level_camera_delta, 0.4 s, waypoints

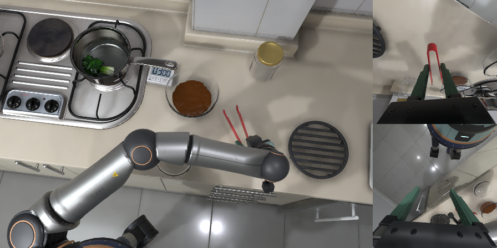R 116 691 -107, 0 100 0, -62 0 79, 80. L 172 910 238, -9 88 47, -94 7 -33, 29. Camera 976, 0 95 31, 100 0 0

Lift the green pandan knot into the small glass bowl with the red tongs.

L449375527483482463499
